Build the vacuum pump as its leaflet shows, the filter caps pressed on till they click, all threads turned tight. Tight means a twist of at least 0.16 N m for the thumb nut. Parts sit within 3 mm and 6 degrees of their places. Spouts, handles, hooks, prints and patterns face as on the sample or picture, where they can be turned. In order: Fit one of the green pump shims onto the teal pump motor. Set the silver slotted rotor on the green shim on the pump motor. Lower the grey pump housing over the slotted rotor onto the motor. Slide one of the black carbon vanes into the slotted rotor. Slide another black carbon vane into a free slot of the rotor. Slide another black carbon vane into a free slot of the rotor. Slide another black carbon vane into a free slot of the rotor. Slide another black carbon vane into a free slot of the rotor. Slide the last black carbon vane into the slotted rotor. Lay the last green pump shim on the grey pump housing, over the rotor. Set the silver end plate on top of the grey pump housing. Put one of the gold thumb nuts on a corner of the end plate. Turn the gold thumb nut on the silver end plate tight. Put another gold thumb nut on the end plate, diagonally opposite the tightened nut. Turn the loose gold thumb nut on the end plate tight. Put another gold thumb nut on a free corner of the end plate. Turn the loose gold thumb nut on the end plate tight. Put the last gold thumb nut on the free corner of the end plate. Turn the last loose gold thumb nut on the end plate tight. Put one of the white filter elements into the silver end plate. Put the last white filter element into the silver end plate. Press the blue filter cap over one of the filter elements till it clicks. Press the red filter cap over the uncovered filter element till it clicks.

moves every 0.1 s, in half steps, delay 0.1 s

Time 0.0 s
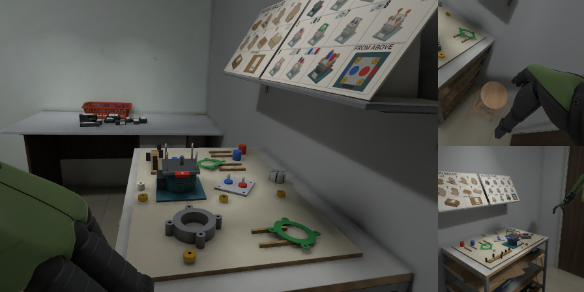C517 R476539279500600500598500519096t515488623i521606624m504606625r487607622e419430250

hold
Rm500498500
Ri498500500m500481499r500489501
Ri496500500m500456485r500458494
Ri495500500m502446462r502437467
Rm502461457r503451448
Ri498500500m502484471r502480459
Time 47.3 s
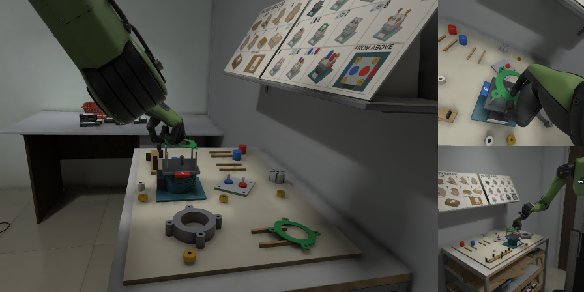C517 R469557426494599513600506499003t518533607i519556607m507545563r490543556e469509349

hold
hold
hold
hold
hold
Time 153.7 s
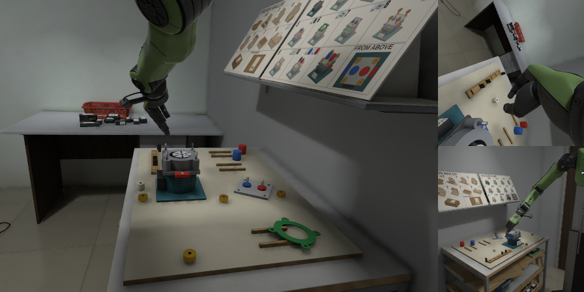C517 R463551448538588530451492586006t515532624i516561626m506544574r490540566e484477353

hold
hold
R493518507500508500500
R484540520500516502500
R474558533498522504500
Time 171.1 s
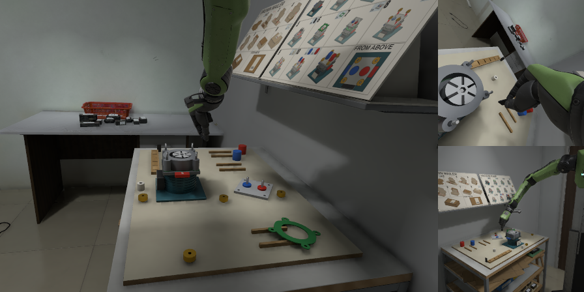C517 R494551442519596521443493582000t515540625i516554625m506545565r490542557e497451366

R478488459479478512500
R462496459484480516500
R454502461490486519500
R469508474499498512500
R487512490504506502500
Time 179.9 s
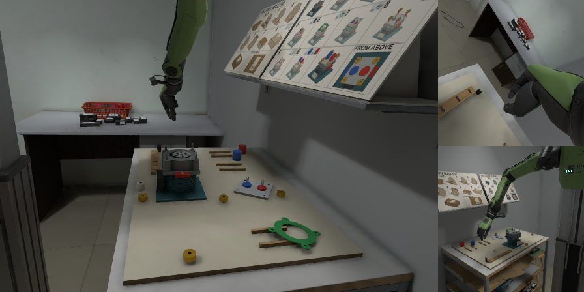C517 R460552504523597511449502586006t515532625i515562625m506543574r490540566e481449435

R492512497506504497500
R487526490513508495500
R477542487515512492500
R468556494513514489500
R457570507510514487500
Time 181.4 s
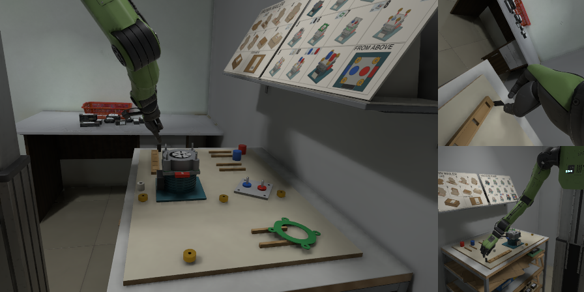C517 R446577506538591515464500593006t515532625i515562625m506543574r490540566e452495416

R500528496
hold
R500500500500500500500
hold
Rt500505500i500496500
Rt500506500i500495500
Rt500506500i500495500
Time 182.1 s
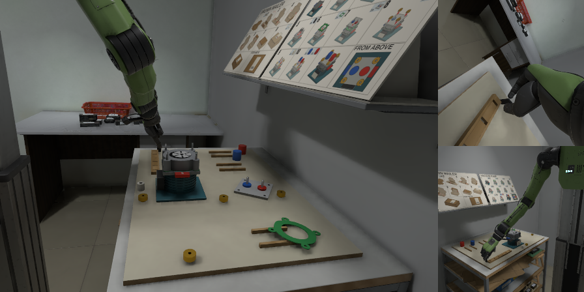C517 R447581506538591514464500593000t515536625i516559626m506543574r490540566e449496416

Rt500505500i501494500
Rt500505500i501495500
Rt500503500
Rt501505498i501495498m500500499r500500499
Rt501507497i501492497m500500497r500500497
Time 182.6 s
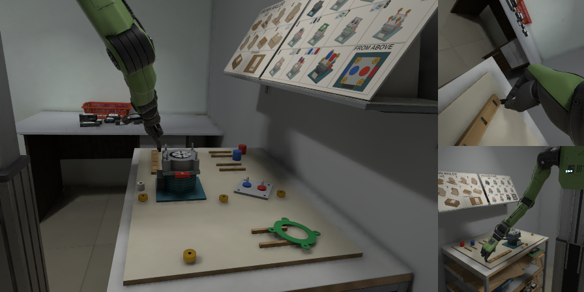C517 R447581506538591514464500593000t515539625i516555626m506543574r490540566e449496416

Ri501493497
Rt501509497i501491497m500500497r500500497
Rm500500497r500500497
Rm500500497
Rm500500497r500501497
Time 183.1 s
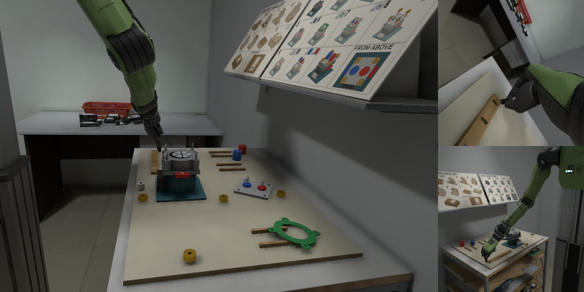C517 R447581506538591514464500593000t515540624i516554626m506543569r490540561e449496416

R500496500
R500478500498504500500m500500497r500501498
R500460498498508502500
R507456491494518503500m500501498r500501499
R516462480490528503500
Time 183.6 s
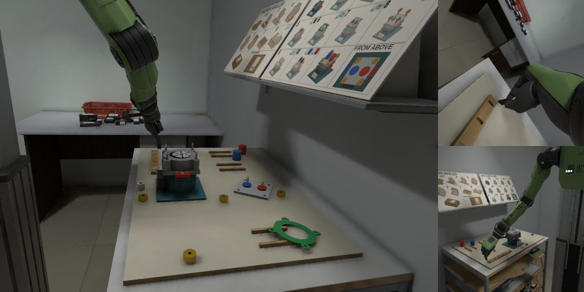C517 R447574505538592509471502596000t515540624i516554626m507544565r490542558e454492416

R523468470488534503500
R528472463488534501500
R531474459488534499500
R531474455490536497500
R527474455492536497500
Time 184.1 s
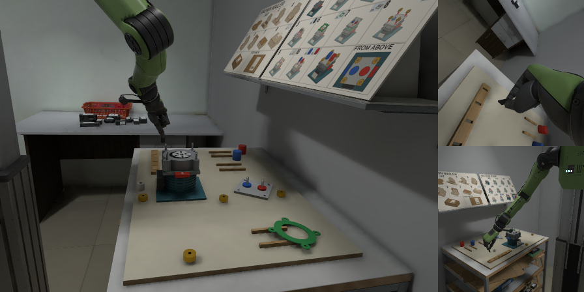C517 R454567495537592489500512599000t515540624i516554626m507544565r490542557e462484415

R525474457493536495500
R523474458495536493500
R521476458497534494500
R516480466497528494500
R511486473497520494500
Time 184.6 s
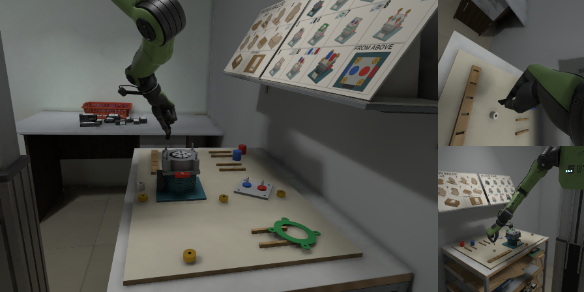C517 R460560482535590473533515593000t515540624i516554626m507544565r490542557e468477414

R506494485
hold
R500500500
hold
B500500499
B500500489
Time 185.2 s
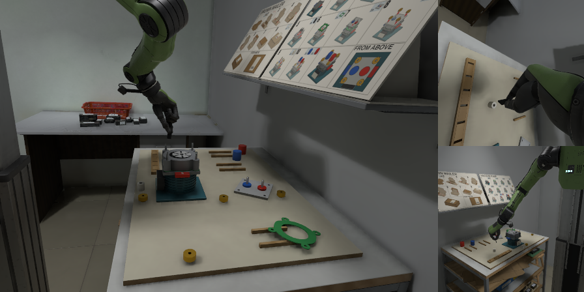C517 R462558480535589470539516591000t515540624i516554626m507544565r490542557e468477414

B500500471
R500500498500502500500 B500500456
R502500496 B500500452
B500500460
B500500477
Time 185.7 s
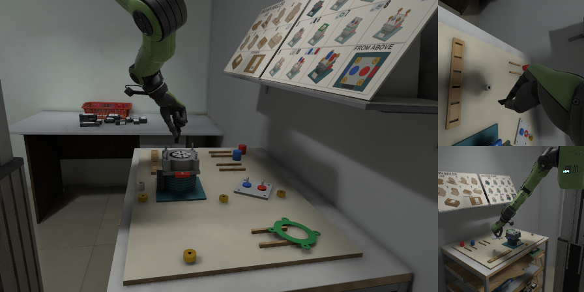C517 R472559464530589465552515584000t515540624i516554626m507544565r490542557e469477399

hold
R497498506
hold
hold
hold
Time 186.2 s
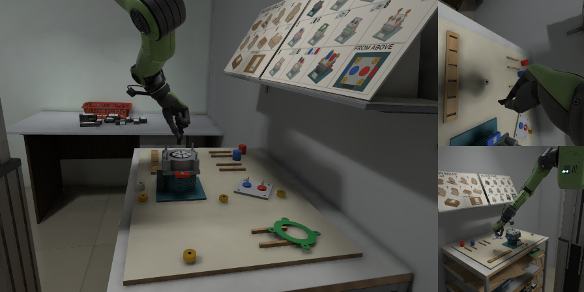C517 R473558464530589465553515583000t515540624i516554626m507544565r490542557e469477398

hold
hold
R500498498500502500500
R504494486500508498500
R505486474498518496500
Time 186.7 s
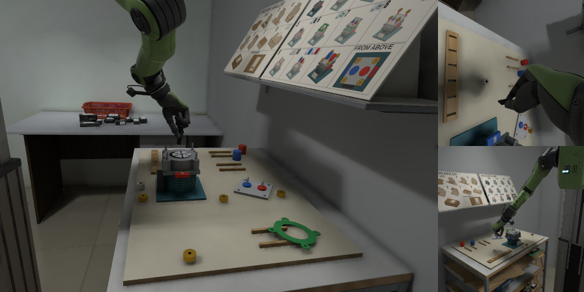C517 R473558463529589464555515582000t515540624i516554626m507544565r490542557e469476398

R508480465501526492500
R509476457501530490500
R509476455501534488500
R509478453499534488500
R510482451500534486500
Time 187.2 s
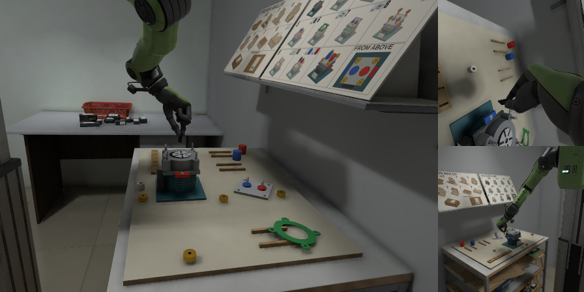C517 R475552451526586457577508563000t515540624i516554626m507544565r490542557e471472396

R510486449500534486500
R508490449500532486500
R506494450500532486500
R505500456500534486500
R506504464499532488500
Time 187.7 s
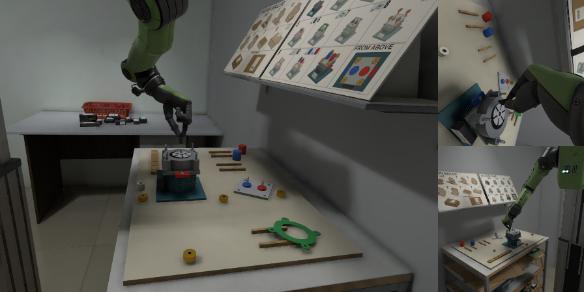C517 R477550437522583449594497535000t515540624i516554626m507544565r490542557e469473393

R504512480501524492500
R503516494502516496500
R502512498
R500504500
hold
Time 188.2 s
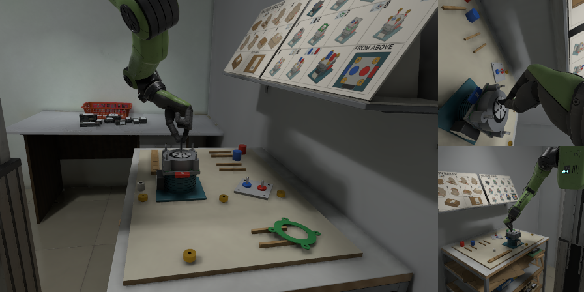C517 R478552434518583448597493522000t515540624i516554626m507544565r490542557e466477392

hold
R500500500500500500500
R500502500502504498500
R500506500504506498500
R500506500504504498500
R500504500502504498500
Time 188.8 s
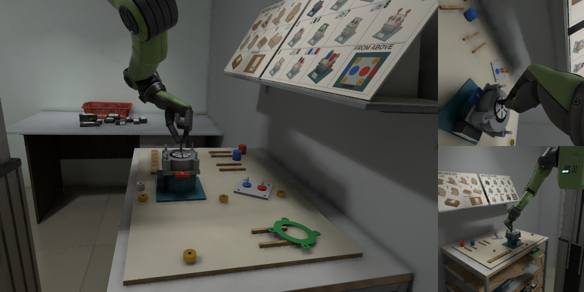C517 R478553434517584449598492519000t515540624i516554626m507544565r490542557e466478392

R500504498502502500500
R500504500
R500502502502500500500
R500502502502500500500
hold
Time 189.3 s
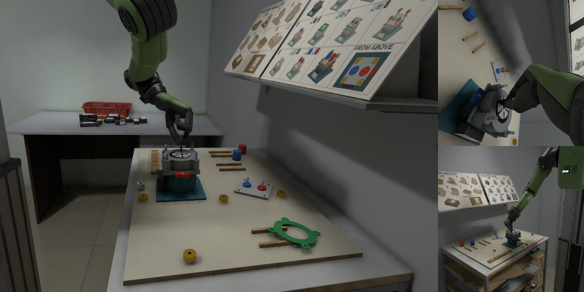C517 R478554434516585450598492518000t515540624i516554626m507544565r490542557e465478392

R500504500
R500506498502500502500
R498506498
R500506498
R500506496502500500500
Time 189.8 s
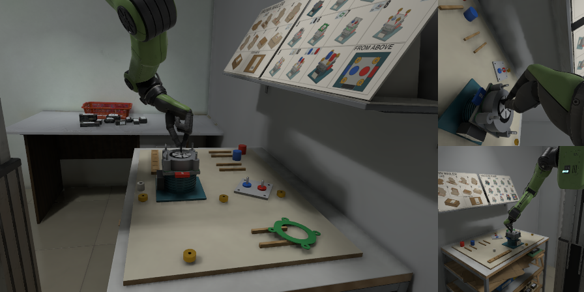C517 R478556434515586451598493518000t515540624i516554626m507544565r490542557e465478392

R500506496
R500506496502500500500
R500506498502500502500
R500506498
hold
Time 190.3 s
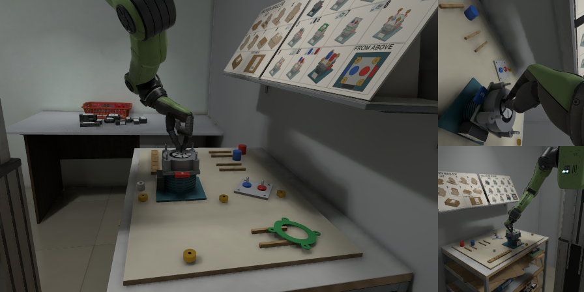C517 R478558433515587452598493518000t515540624i516554626m507544565r490542557e465478391

hold
hold
Rt501504499i500496499
Rt501500500i500499500
Rt500498500i500501500
Rt500497500i500502500
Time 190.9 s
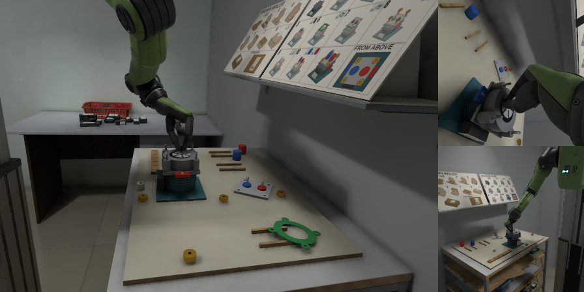C517 R478558433514587452598493518000t515538625i516555626m507544565r490542557e465478391

Rt500497500i500504500
Rt500495500i499506500m500500502r500499502
Rm500501504r500499505
Rm500501504r500499506
Rm500499506r500499505
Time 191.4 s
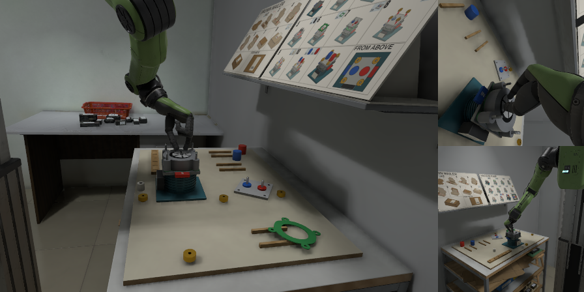C517 R478558433515587452598493518005t515533625i515561626m507545568r490541561e465478391

Rr500499503
Rm500499504r500500502
hold
Rr500500501
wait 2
R498482500500496498500
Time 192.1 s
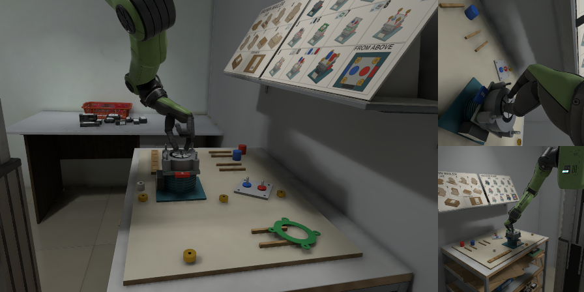C517 R478558433515587452598493518005t515532625i515561626m507544574r490540566e465478391

R498468500500494496500
R498476500
R498492500500498500500
hold
R500500500500500500500
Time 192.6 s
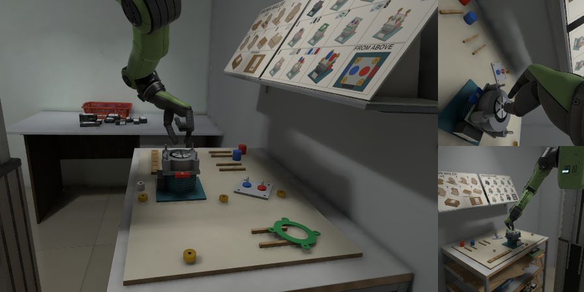C517 R478553433518587453597491521005t515532625i515561626m507544574r490540566e467474391

hold
Rt500495501i500507501
Rt500482502i499521502
Rt500467501i499535500
Rt500463498i500535497
Rt500474496i501522496
hold
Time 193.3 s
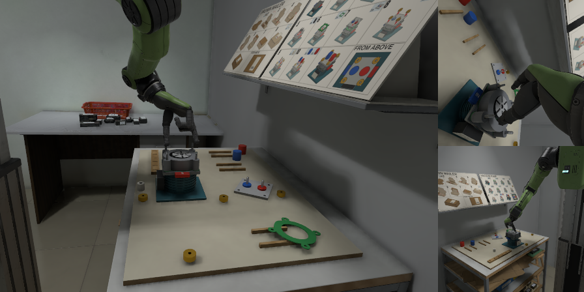C517 R478553433518587453597491521062t515496625i515600625m507544574r490540566e467475391

hold
hold
hold
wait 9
R512496501502490500500t501508501i500492501
R522492502506482501500t501515501i500484500
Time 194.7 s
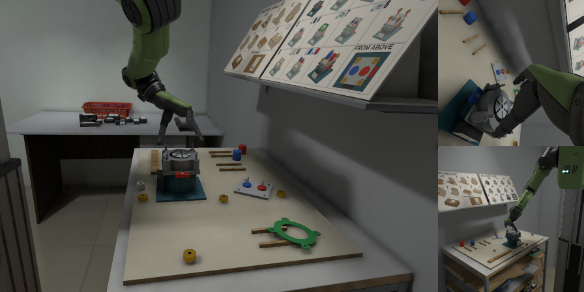C517 R478553433518587453597492522071t515489623i515605624m507544574r490540566e469473391

R527492513511474505500t500515498i500485496
R527494527515470508500t500512493i500486488
R520498540517472512500t500512485i501488484
R514506552518474516500t500510485i501489488
R510514555520476520500t501511490i501490495
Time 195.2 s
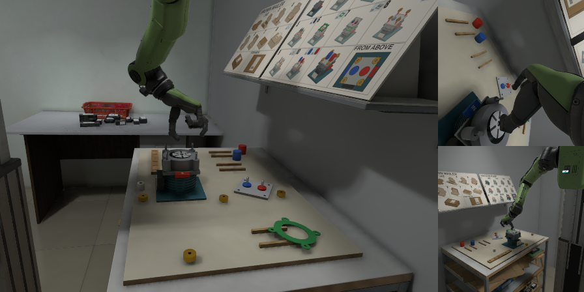C517 R485552441521593470589494544034t516513613i516578610m507544574r490540566e480456398

R508518555519478524500t500506497i499502500
R508520553517480526500t500504498i500497499m500500499r500500499
R510522553517482528500t501503499i501496499m499500500r499500500
R512522552515484530500r500500501
R513520546513484530500t500502500i500497500m500500501r500500501
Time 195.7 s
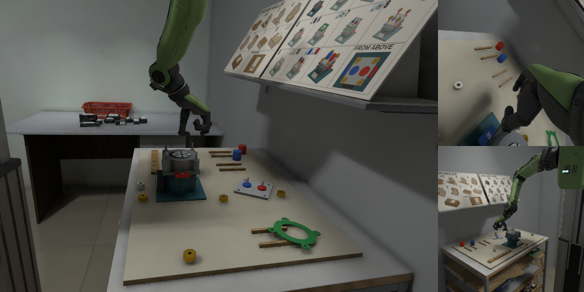C517 R487558456502599488579506561021t517522606i517571607m506544574r490540566e485447410

R514516540513484530500t500502500
R516510536513486530500t500499500
R517504530513486530500t500502499i500497499m500500498r500500498
R517498526513484528500t500501500i500499500m499500500r500500499
R518492522513484528500t500503500i500497500m500500499r500500499
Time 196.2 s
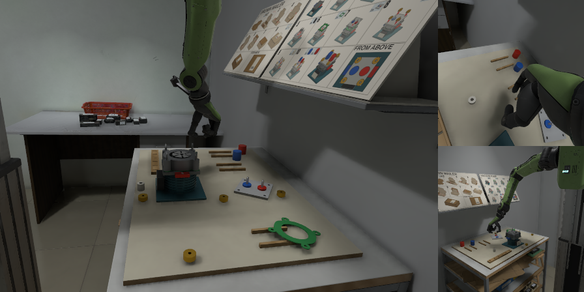C517 R491561466475597498566519572017t517524606i517568607m506544573r490540565e486446413

R518486518515486528500t500501501i500502501m500500501r500500501
R516480516517488528500
R512476515519488526500i500502500
R509476511518490520500
R503482508512494515500
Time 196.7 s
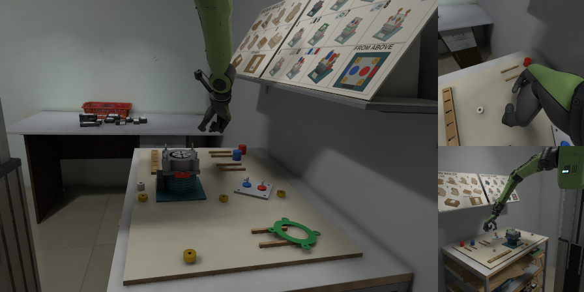C517 R495555471452587507551521583016t517525607i517569608m506544574r490540566e484450412

R500490504507496509500
R500496502
hold
hold
hold
B500500495
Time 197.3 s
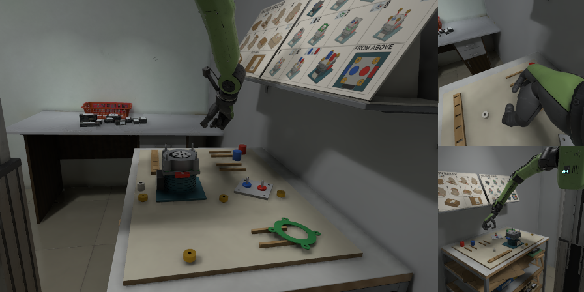C517 R495553472447584510548520585016t517525607i517569608m506544574r490540566e484451411

B500500487
B500500476
R500500498 B500500467
R500500496 B500500458
B500500451
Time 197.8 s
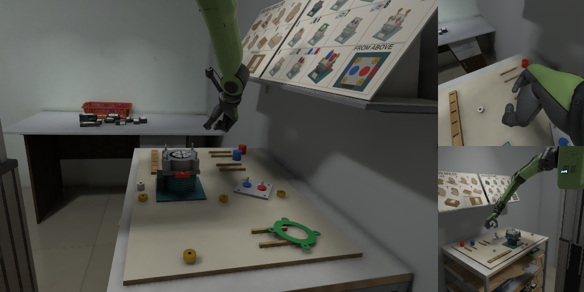C517 R500554461448584514555520581016t517525607i517569608m506544574r490540566e485451399

R500500498 B500500444
R500500498500502500500 B500500437
B500500431
B500500427
B500500424
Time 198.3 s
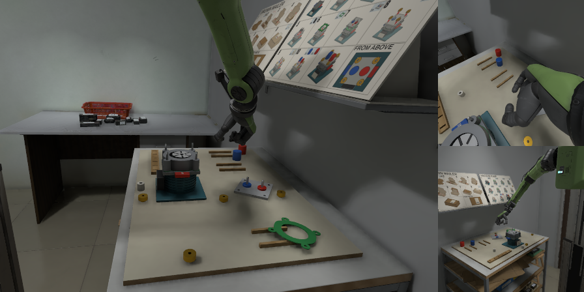C517 R511554427452584526573521566016t517525607i517569608m506544574r490540566e481451369

B500500421
B500500420
B500500420
B500500421
B500500424
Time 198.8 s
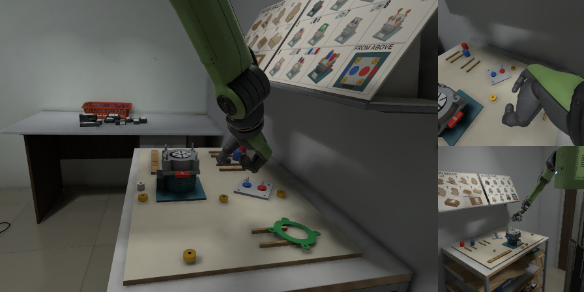C517 R512554381462584539589520541016t517525607i517569608m506544574r490540566e466451335

B500500427
B500500432
B500500437
B500500444
B500500452
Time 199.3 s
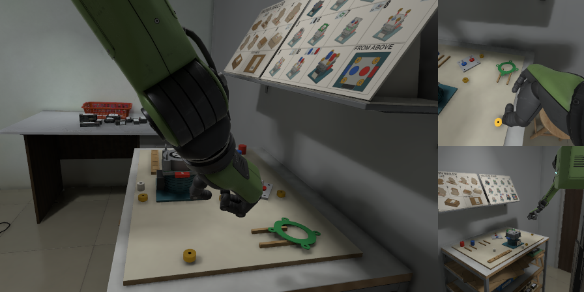C517 R501554343474584548597520516016t517525607i517569608m506544574r490540566e446451311

B500500460
B500500468
R502498502 B500500477
R502498504 B500500487
hold
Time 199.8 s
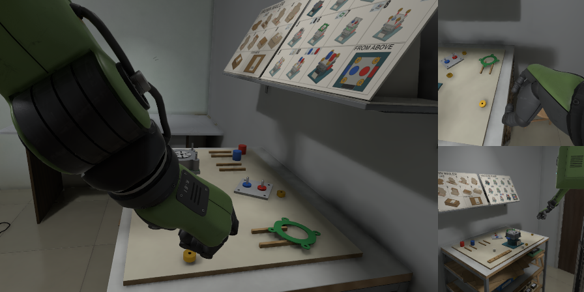C517 R493554326480584551598520504016t517525607i517569608m506544574r490540566e436451303

hold
B500500500
R500502500
R500508500e500508500
R500514500e500516500
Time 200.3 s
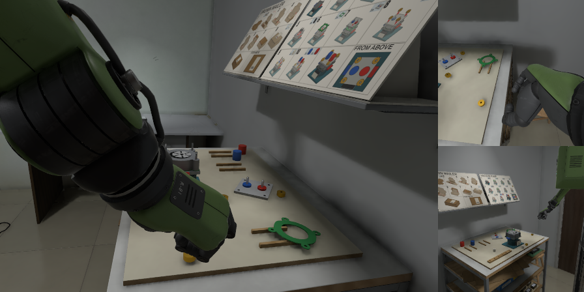C517 R493554325481584551598520503016t517525607i517569608m506544574r490540566e436452302

R500522500e500522500
R500528500e500528500
R500536500e500536500
R500542500e500542500
R500546500e498546500
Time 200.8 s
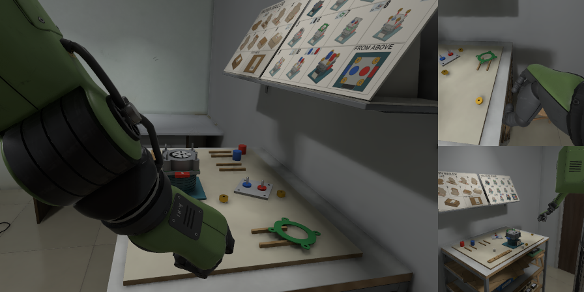C517 R493562325481584551598520504016t517525607i517569608m506544574r490540566e436460302

R500552500e494550499
R502554500e492552499
R502552502e494548499
R502548500e498546500
R502546500e500544500
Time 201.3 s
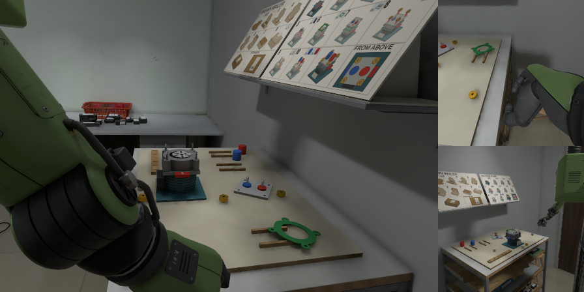C517 R493575326482585550598519503016t517525607i517569608m506544574r490540566e435474302

R502548500e498544500
R502548500e498546500
R502548500e498544500
R502548500e500544500
R502548500e498544500
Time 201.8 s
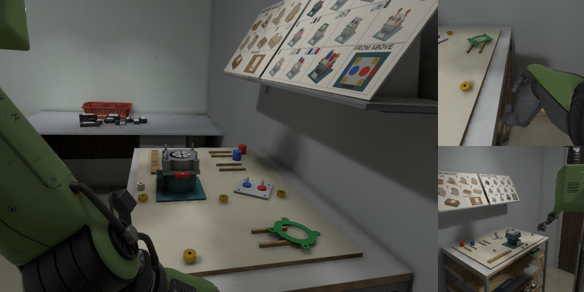C517 R493588326482585550598519503016t517525607i517569608m506544574r490540566e435487302

R504548500e498544500
R504548500e498546500
R502546500e500542500
R502546500e500544500
R502548500e498544500
